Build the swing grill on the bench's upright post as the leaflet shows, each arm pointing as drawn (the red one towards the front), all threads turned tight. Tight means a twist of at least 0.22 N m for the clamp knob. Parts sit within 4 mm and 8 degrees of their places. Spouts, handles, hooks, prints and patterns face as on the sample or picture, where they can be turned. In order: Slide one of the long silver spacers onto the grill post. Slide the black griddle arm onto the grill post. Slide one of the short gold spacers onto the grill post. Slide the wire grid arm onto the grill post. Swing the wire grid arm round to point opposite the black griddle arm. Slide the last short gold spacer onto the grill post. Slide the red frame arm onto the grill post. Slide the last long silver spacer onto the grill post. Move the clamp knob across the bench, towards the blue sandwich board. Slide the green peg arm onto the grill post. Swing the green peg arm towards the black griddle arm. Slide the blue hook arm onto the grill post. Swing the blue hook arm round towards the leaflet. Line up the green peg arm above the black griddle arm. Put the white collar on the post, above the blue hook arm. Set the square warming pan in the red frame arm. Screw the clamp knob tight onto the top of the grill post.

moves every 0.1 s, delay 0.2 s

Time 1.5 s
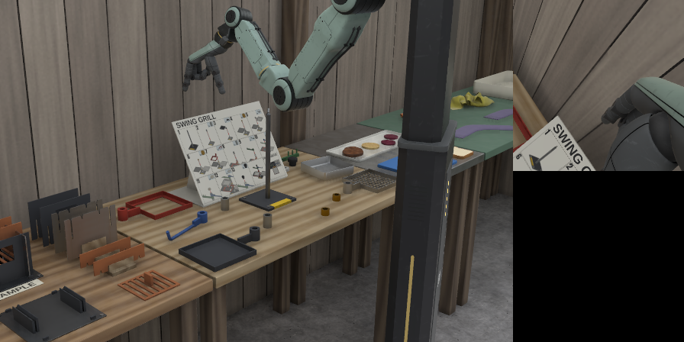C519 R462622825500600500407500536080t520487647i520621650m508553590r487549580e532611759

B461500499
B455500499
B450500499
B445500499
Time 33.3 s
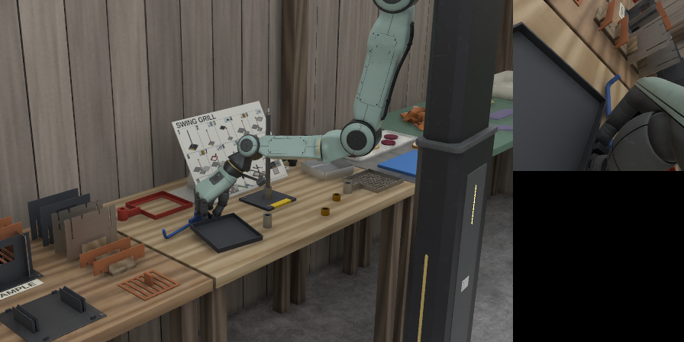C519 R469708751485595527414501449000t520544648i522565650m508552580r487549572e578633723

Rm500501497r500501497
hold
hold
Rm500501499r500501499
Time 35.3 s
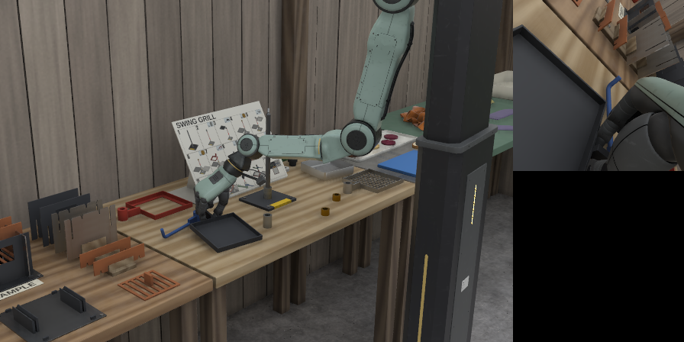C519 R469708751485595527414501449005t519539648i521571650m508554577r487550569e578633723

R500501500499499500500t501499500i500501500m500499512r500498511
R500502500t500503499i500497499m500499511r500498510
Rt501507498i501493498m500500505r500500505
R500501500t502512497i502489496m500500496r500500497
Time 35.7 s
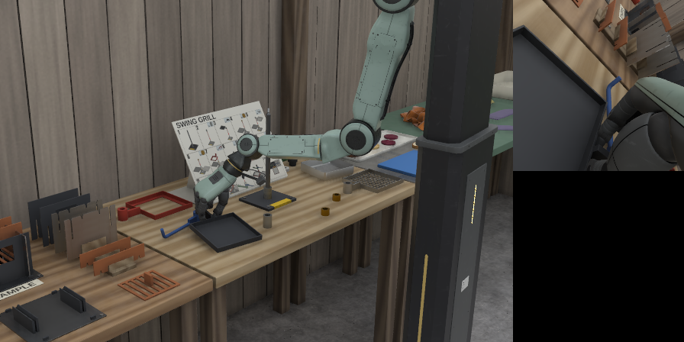C519 R468708752485595526415500448004t519539648i521571650m508552584r487548575e577633723

R500501500500499500500t502514496i502486495m500500496
Ri502490497m500500496r500500497
Rt501510497i501491497m500500496r500500497
Rt501508498i501493498r500501497
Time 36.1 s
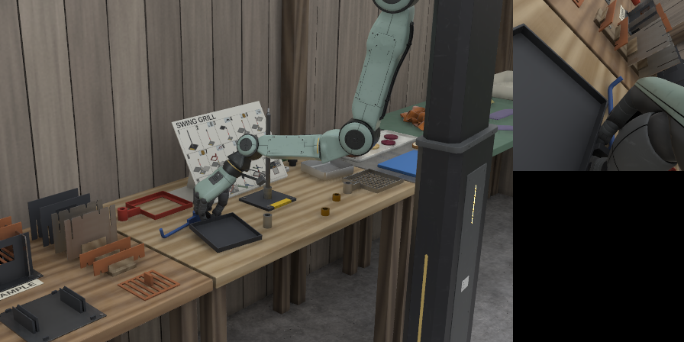C519 R468708752484595526415500447000t520544647i522566648m508552584r487548575e577633723

Rt501505499i501496499m500500496r500501497
Rt501502500i500498500m500500496r500501497
Rt501500500i500499500m500501497r500501497
R501501500t501499500i500501500m500501500r500501499
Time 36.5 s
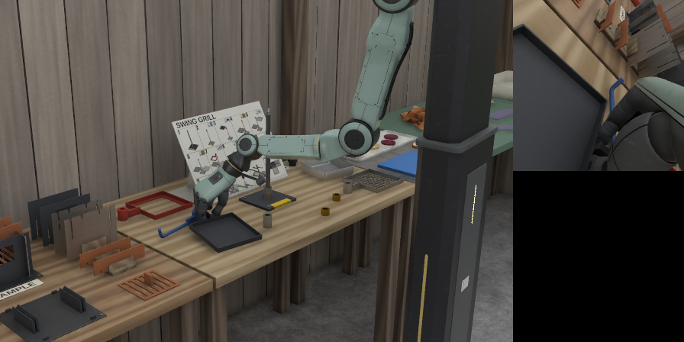C519 R468708752484595526415500447000t519544647i522567649m509552579r487550571e577633723

Rt502508498i502491497m500500503r500500502
Rt503521492i504478490
Rt505532485i507467482m500500501r499500500
Ri507467482m500501498r500501498
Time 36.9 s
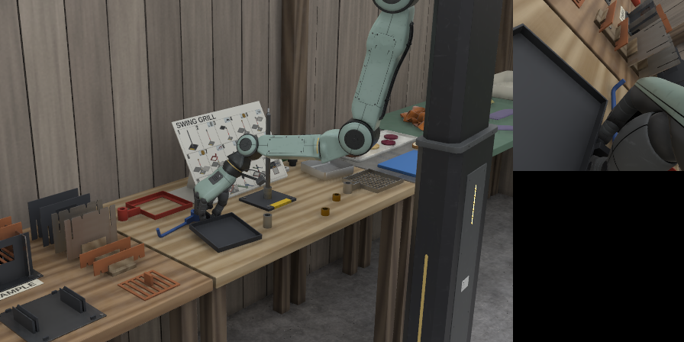C519 R468708752484595526415500447000t519544647i522568649m509553578r487550570e577633723

Rt505531485i507467482
Rm500501497r500501498
hold
hold
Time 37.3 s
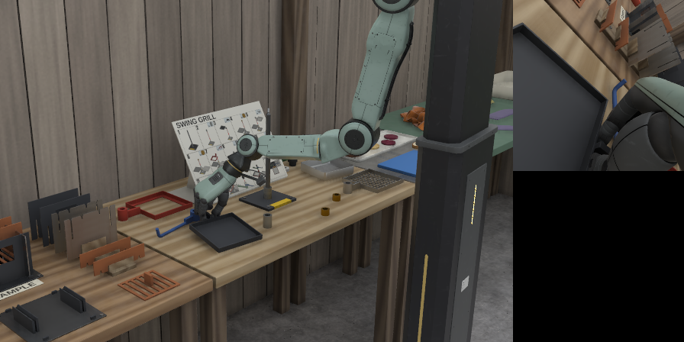C519 R468709752484595526415500447000t519546646i522566648m509554577r486551568e577633723

Rr499499507
hold
Rr500499507
Rr501498505
Rr501498504
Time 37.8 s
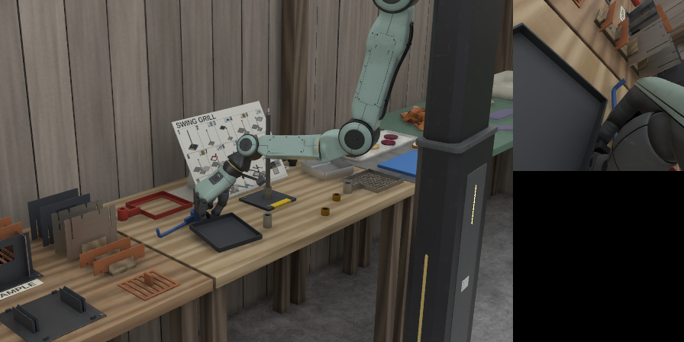C519 R468709752484595526415500447000t519546646i522566648m509554576r486550575e577633723

Rr500497504
Rr500497504
hold
hold
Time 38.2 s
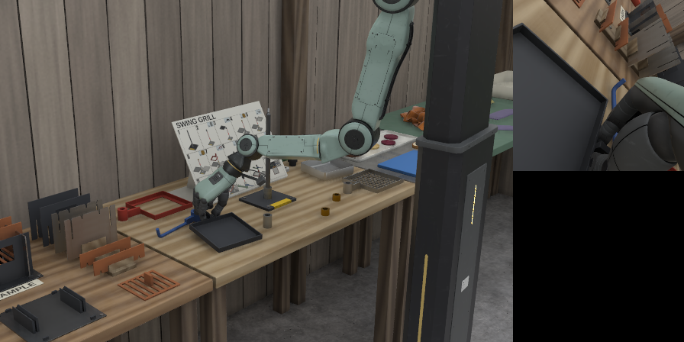C519 R468709752484595526415500447000t519546646i522566648m509554576r486547580e577633723

Rr500498504
hold
Rr500498504
Rr501498504
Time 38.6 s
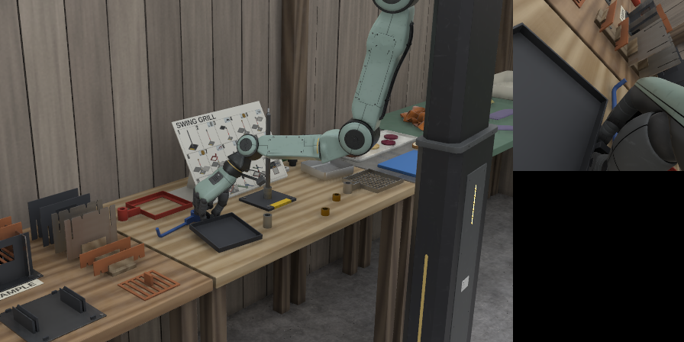C519 R468709752484595526415500447000t519546646i522566648m509554576r486544585e577633723

Rr501498504
Rr500498504
hold
hold
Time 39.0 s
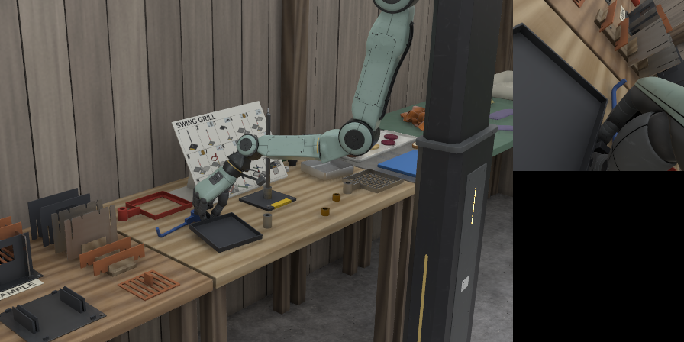C519 R468709752484595526415500447000t519546646i522566648m509554576r487541590e577633723

hold
Rt502516494i503482493r500499502
Rt499500500i500499500r500500499
Rt500499500i500501500r500500499
hold
Rt500500499i500500499
Rt500499500i500501500m500500501r500501499
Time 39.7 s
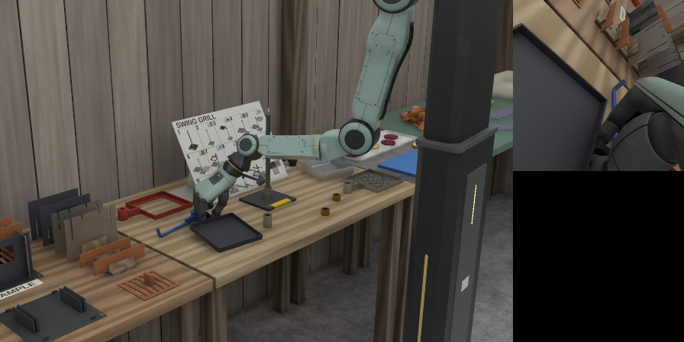C519 R468709752484595526415500447000t519544647i522568649m509554576r487541591e577633723

Rt500494500i499505500m500500502r500502498
Ri499505500
Rt501494500i499505500m500499502r500501499
Ri500500501
Rt501498501i500498500
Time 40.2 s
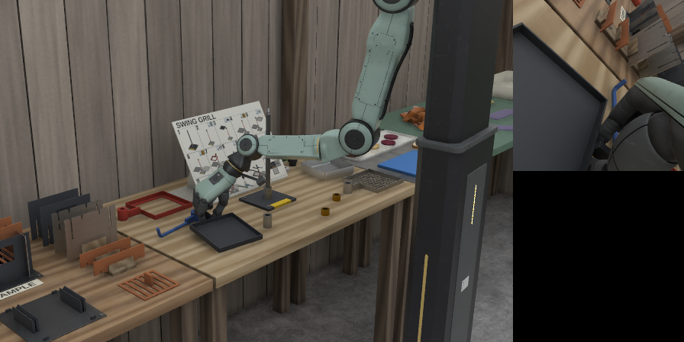C519 R468709752484595526415500447005t519539647i521573649m509554578r487542589e577633723

hold
Rt501500501
Rt501501500
Rt501502500
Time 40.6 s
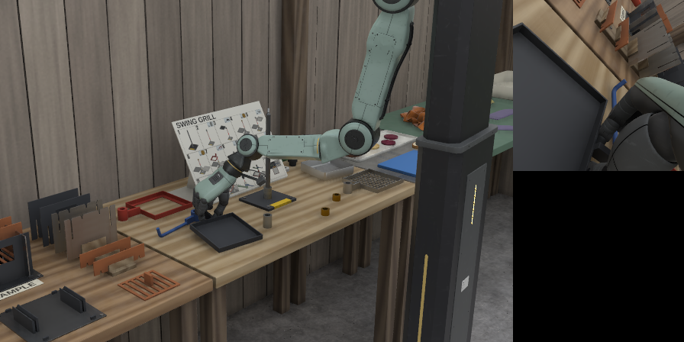C519 R468709752484595526415500447006t519537648i521572649m509553579r487543588e577633723

hold
Rt500502500
hold
Rt500502499
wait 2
R499501501t500496502i499504501m499499511r500506491
R498501502499499501500t500501501i500499500m499499509
R498501502t501508499i501492498m499500504r500503492
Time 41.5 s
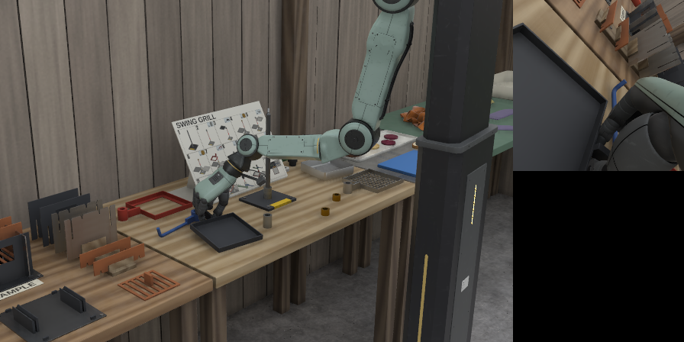C519 R468709752484595526415500447003t519540647i521572649m509553579r487543588e577633723

Rt502516495i503485495m500500496r500500496
Rt500496501i499505501m500500502r500501500
Ri498510503m500500503r500501502
Rt500491502i498511503m500500503
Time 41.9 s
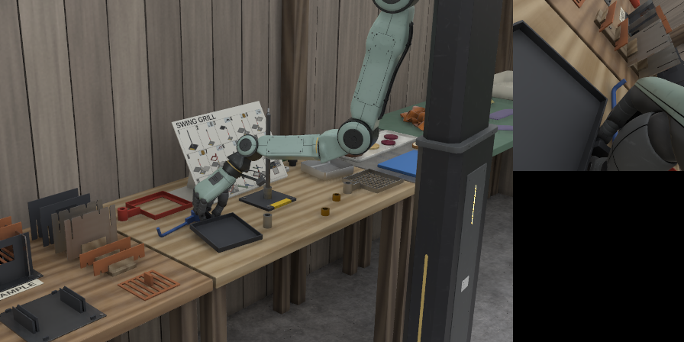C519 R468709752483595525416499446000t520544647i523566647m508552585r487547578e576633724

R500500500t500496501i499504501m500501502r500500501
Rt500502500i500499500
Rt500506500i500494500m500500501
Rt500506500
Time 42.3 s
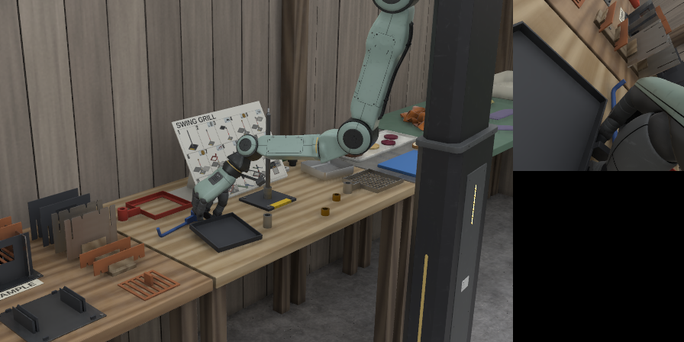C519 R468709752483595525416499446009t519536649i521576650m508553589r487548580e576633724

Rt500505500i501494500
Rt500505500i501494500
Rt500504500i501494500
Rt501500500i500494500
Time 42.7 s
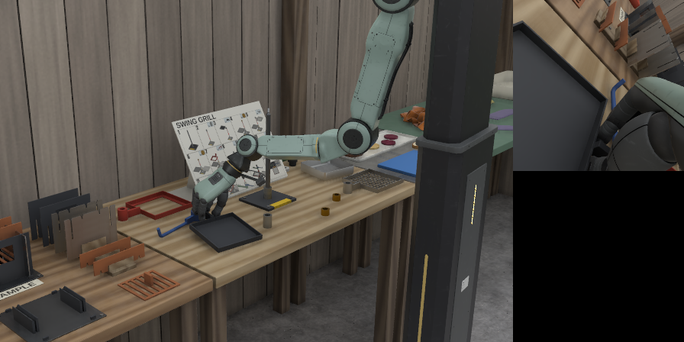C519 R468709752483595525416499446000t519542649i521569650m508552590r487548580e576633724

Rt501506498i501494498r500500499
Rt502516494i503484493m500500496r500500497
Rt502523491i504479490r500500496
Rt502519493i503483492m500500496
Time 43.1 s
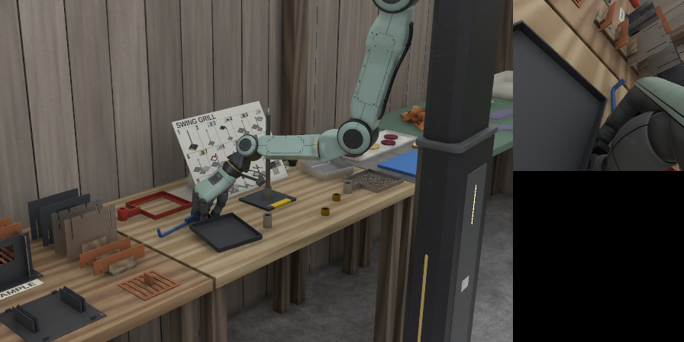C519 R468709752483595525416499446000t520544649i522564650m508552590r487548579e576633724

R500498500500499500500t501517495i502485494m500500496r500500496
Ri503485494m500500496
R500498500500500500500m500500496r500500497
Rm500500496r500501497
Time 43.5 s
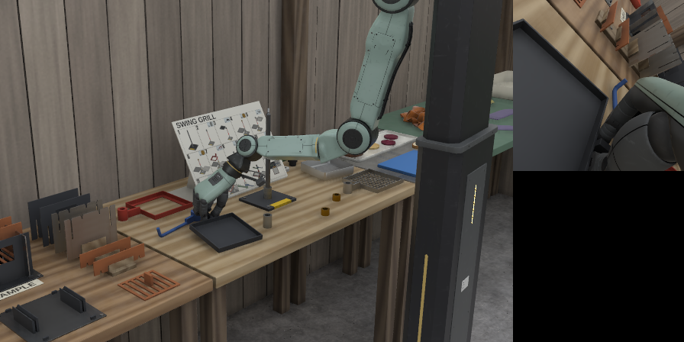C519 R468710752483595525416500445000t520547648i522564650m508552583r487548574e576633724

Rt502517493i503481492m500500496r500501497
Rt502521491i503478490m500500497r500501497
Rt502525489i503474487m500501497r500501497
Rt502528487i503470484
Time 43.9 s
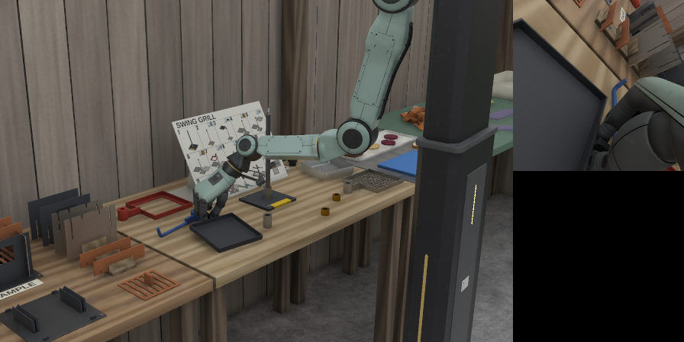C519 R468710753484595525416499446000t521548648i525564650m508553578r487550570e576633724

R500497500t502521491i504477489m500501498r500501498
R500496500t502514495i503484494m500501498r500501498
Rr500502499
hold
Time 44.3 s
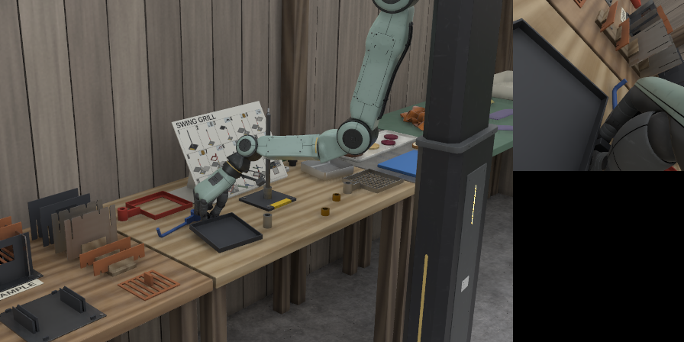C519 R468710752484596525416500446000t520548648i522563649m508554576r487551568e576633724

Rm500500501
hold
Rt501508497i501492497m500500501
Rt500501500i499500500m500500499
Rt500499500i500501500
hold
Rt500500499i501500499
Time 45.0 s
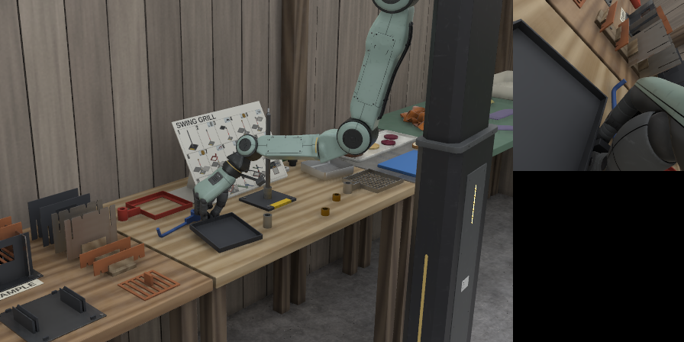C519 R468709752483595525416500446000t520546648i523564650m508554576r487552567e576633724

Rt500500499i500500499
Rt500500499i500501499
hold
hold
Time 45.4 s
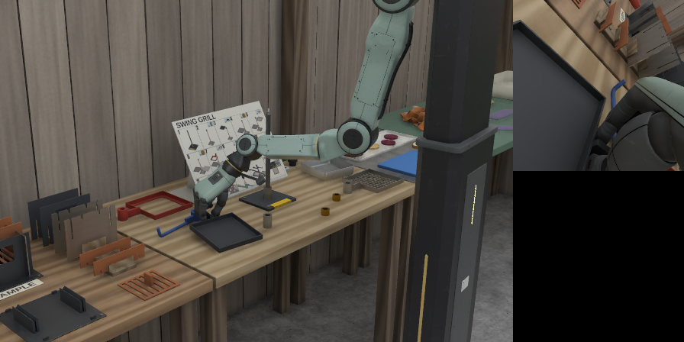C519 R468709752483595525416499446000t520543648i523567650m508554575r487552567e576633724

Rt500499500i499501500m500498514r500496512
Rt500504499i499496499r500496511
Rt501510498i501490497m500499507r500498506
Rt501516495i502485494m500500497r500501497
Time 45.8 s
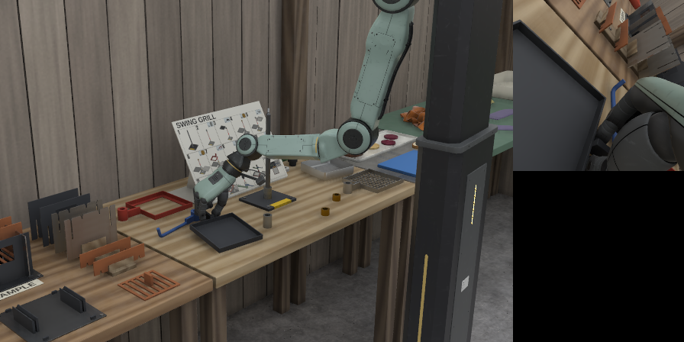C519 R468709752483595525416499446000t520543648i522568650m508552582r487549573e576633724

Rt501513496i502487495m500500496r500500497
Rt501510497i502490497m500500496r500500497
R500500500t500508498i501492498m500500496r500501497
Rt500506498i501494498r500501497
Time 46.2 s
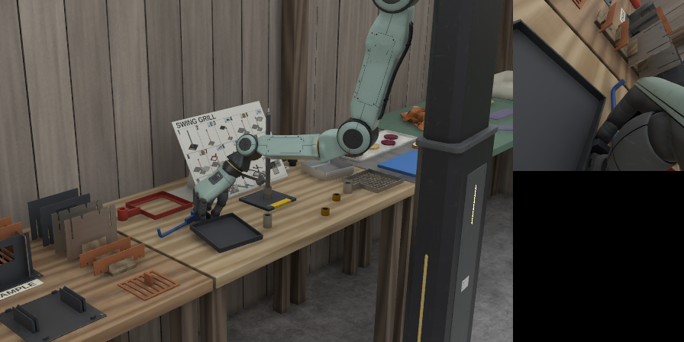C519 R468709752483596525416500446000t520546648i522566649m508552583r487549574e576633724

Rt500504499i500496499m500500496r500501497
Rt500502499i500498499m500501497r500501497
Rt500501500i500499500m500501499r500501499
Rt501503499i501496498m500500503r500500502
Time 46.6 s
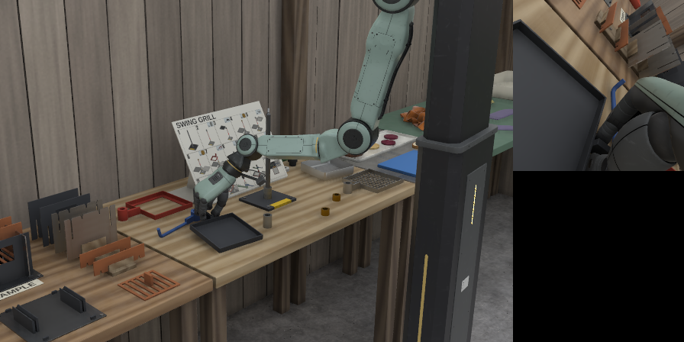C519 R468709752483595525416499446000t520545648i522567650m508552579r487550571e576633724

Rt502515495i503484494r500499503
Rt504528488i506472486m500500502r500499501
Rt505535483i507466481m500501498r500500499
Ri507467482r500501497
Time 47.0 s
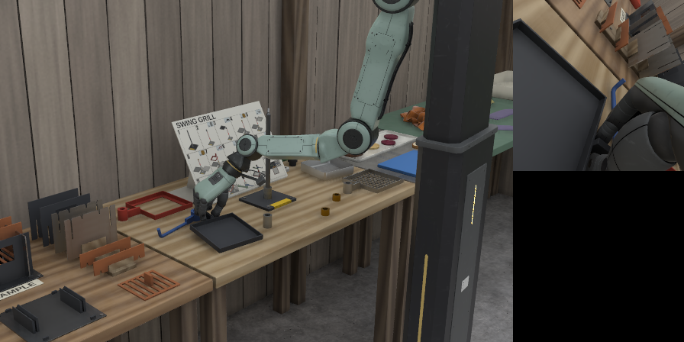C519 R468709752484596525416500446000t520546647i522565649m508553580r487550572e576633724

Rm500501497
Rm500500498r500501498
Rm500500498
Rr500501499
hold
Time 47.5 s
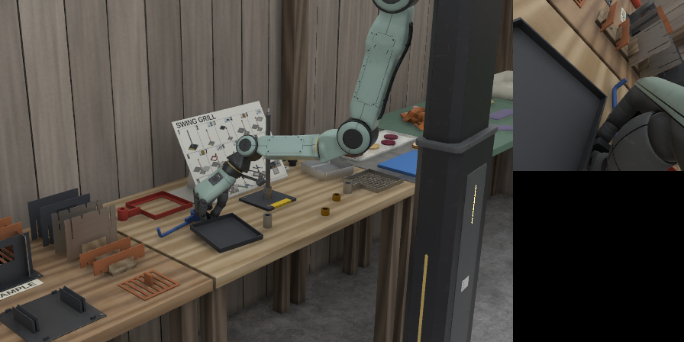C519 R468710752484596525416500446000t520547647i522564648m508554576r487552568e576633724

hold
hold
hold
R500496500
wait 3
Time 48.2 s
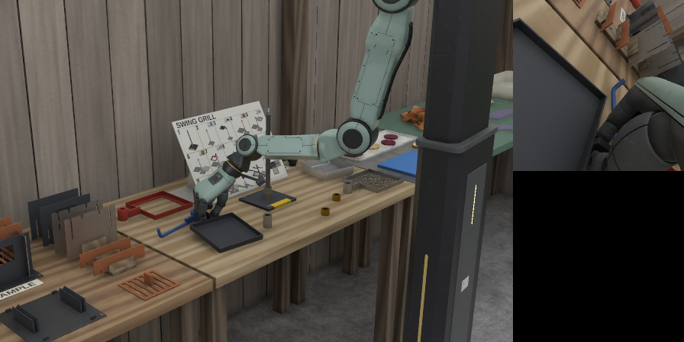C519 R468709752483595525416500446000t520548647i522564648m508554576r487552568e576633724

Rr499499507
hold
Rr499499507
Rr500498505
hold
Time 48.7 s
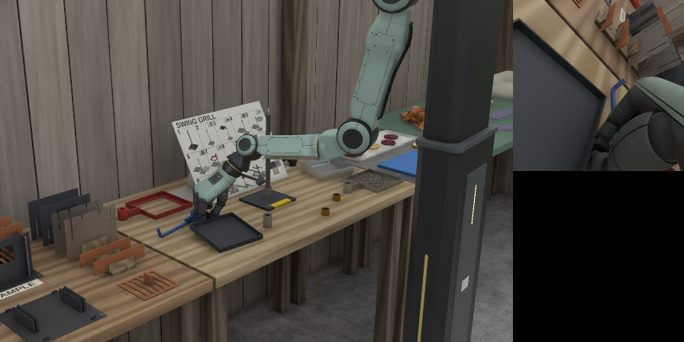C519 R468709753483595525416500446000t520548647i522564648m508554576r486551574e576633724

Rr501497504
Rr501497503
hold
hold
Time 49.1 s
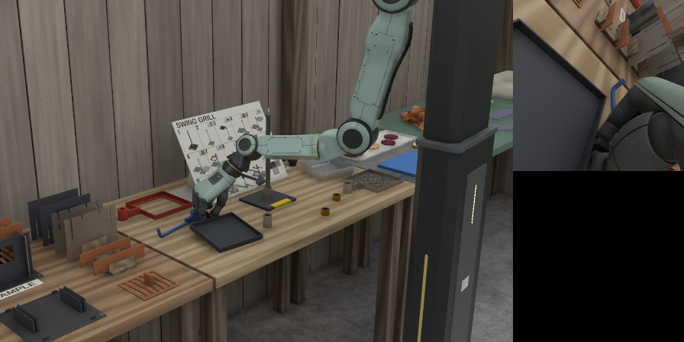C519 R468709753483595525416500446000t520548647i522564648m508554576r486548578e576633724

Rr500498504
hold
Rr500498504
Rr500498504
Rr500498504
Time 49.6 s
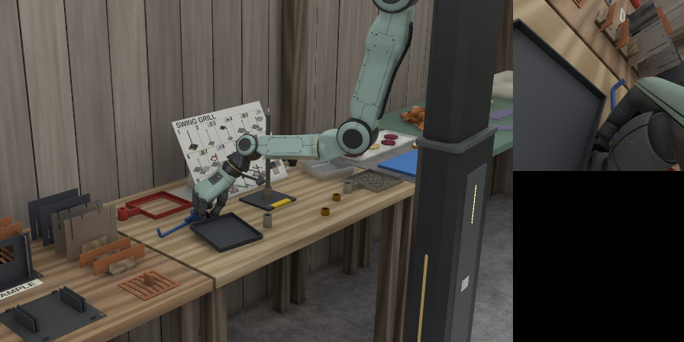C519 R468709753483595525416500446000t520548647i522564648m508554576r487544584e576633724

Rr500498504
hold
Rr500498504
Rr501498504
Rr501498504
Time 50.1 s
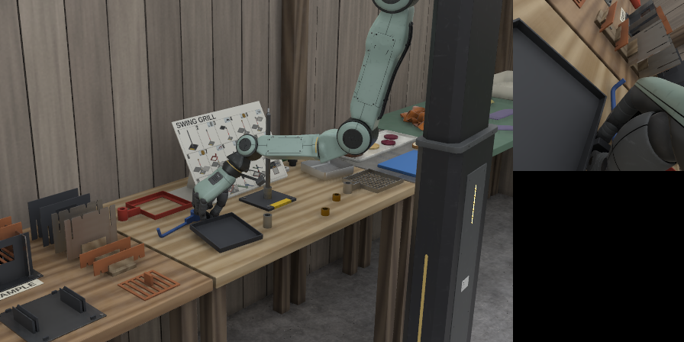C519 R468709753483595525416500446000t520547647i522564649m508554576r487540590e576633724

Rr501499505
Rr500500506
Rr499501507
R500496500
R501494500
R501491500498500499500
R501488499497500498500r500501506
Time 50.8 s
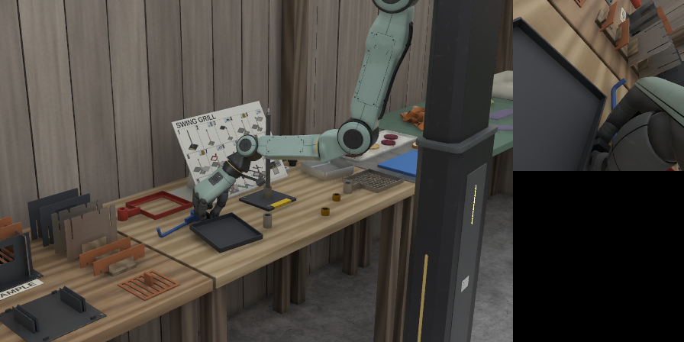C519 R468709753483595526416500446000t520547647i522565649m508554576r487538593e576633724

R500485500495500496500r500502507
R500480500494500495500r500503509
R499481501493500495500r500505511
R500485501493500495500
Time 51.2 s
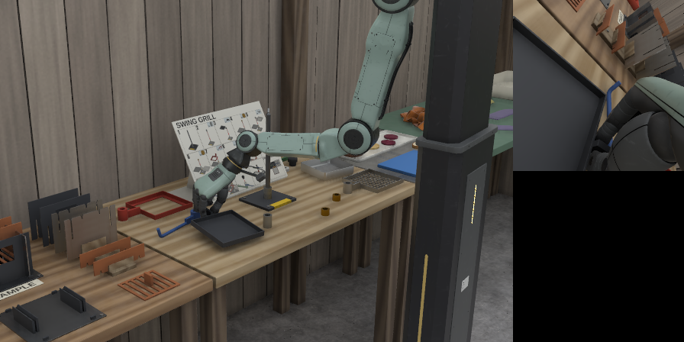C519 R468706752484596524416500445000t520547647i522565649m508554576r487537593e576633724

R501489501495500496500r499506511
R500492500496500497500
hold
hold
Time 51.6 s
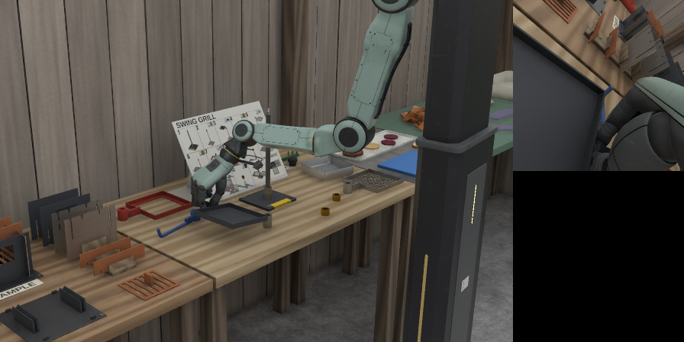C519 R468700753489598516416500445000t517548647i522564649m508554576r488538599e573632726

hold
hold
R501497500498500497500
R501498500
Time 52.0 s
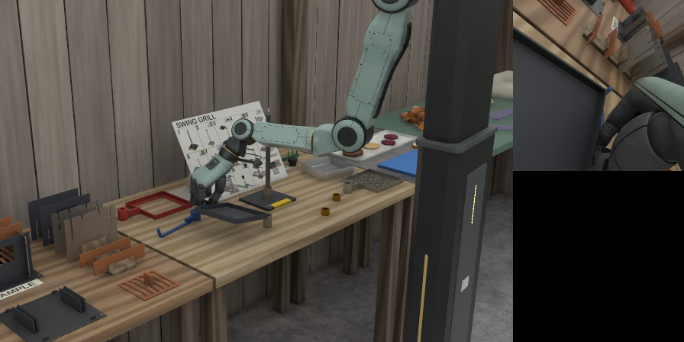C519 R468700753489598515416499445000t516548647i522564649m508554576r487539600e573632726

R501498499
R502498499
hold
hold
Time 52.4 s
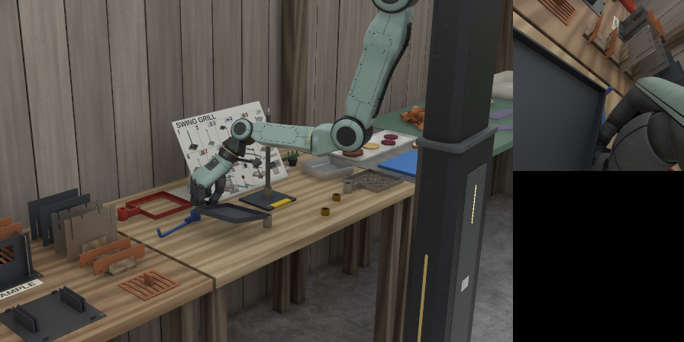C519 R468700752490598515416500446000t516548647i522564649m508554576r487539600e573632727

hold
R500494500e500496500
R500487499e499489500
R500480499498500498500e499482500
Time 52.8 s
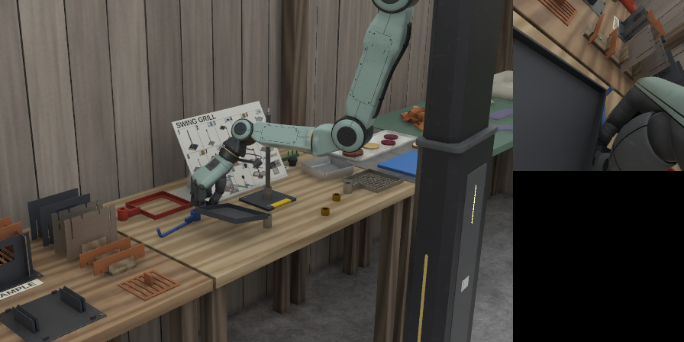C519 R468700753490598515416500446000t516548647i522564649m508554576r487539600e573631726

R501479500e499481501
R501484500e499486501
Re499492502
hold
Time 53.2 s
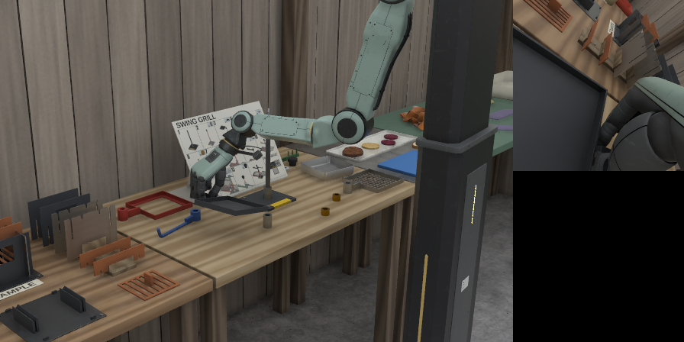C519 R468693752490598515416500446000t516548647i522564649m508554576r487539601e573626727

hold
hold
hold
R504492502499501498500
R507487506500503498500
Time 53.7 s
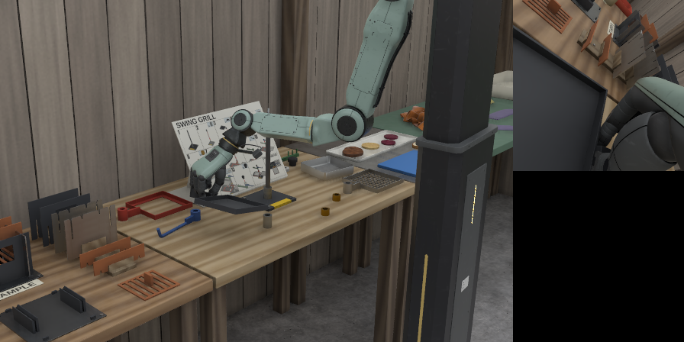C519 R468693752490598514416500446000t516548646i522564649m508554576r487539601e573624727

R512478511501505498500
R517470515501507498500
R522464519501509497500
R525460522501511497500
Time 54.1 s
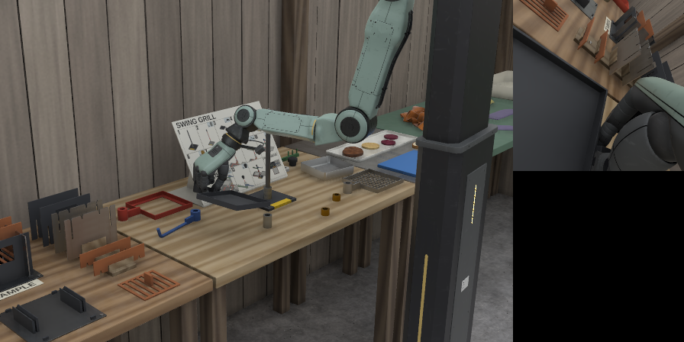C519 R471688755491598517414501449000t516549646i522564649m508554576r487539601e576625725

R526457523502511497500
R525456523502511496500
R525456523502511496500
R525457523502511496500
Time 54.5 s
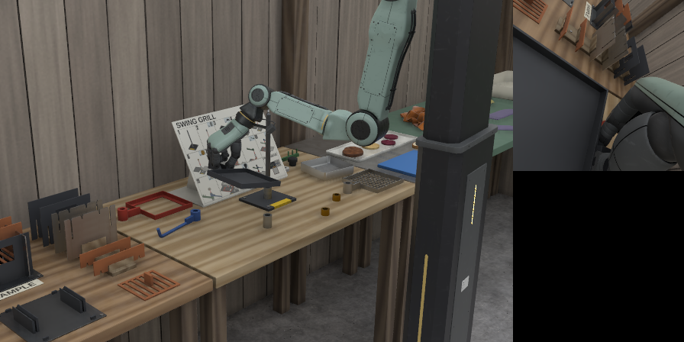C519 R483670766496597522406504465000t515549646i522564649m508554576r487539601e584626723

R525458523501510495500
R525457523501510495500
R525457523501511495500
R526458524501511495500
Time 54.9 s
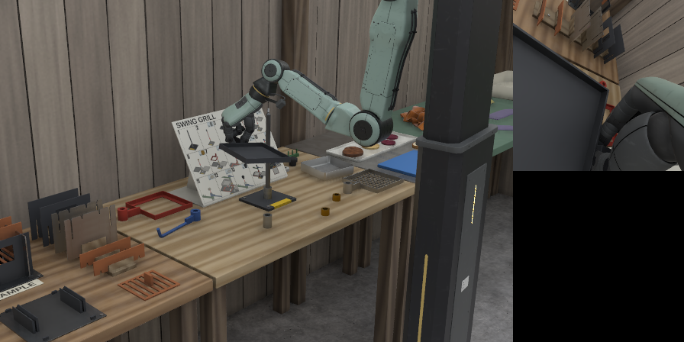C519 R493654775502596526403508479000t515549646i522564649m508554576r487539601e584626723

R528461525501511494500
R530465525500511494500
R529473522499510494500
R526481519499509494500
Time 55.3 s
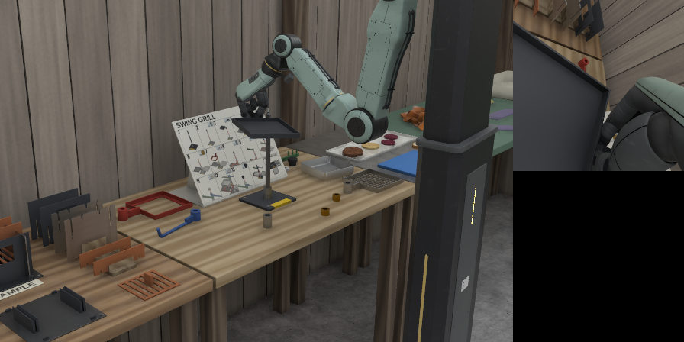C519 R507635787513595529401514498000t515550646i522564649m508554576r487540602e580625729

R519488513498507495500
R513494507498504496500
R506496503498502498500
hold
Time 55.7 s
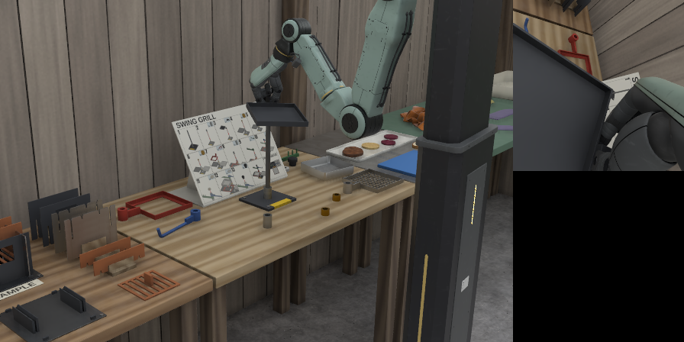C519 R518629794522594526403520510000t514551646i522564649m508554576r487540603e579624733

R500497500
hold
hold
R500497499498500500500
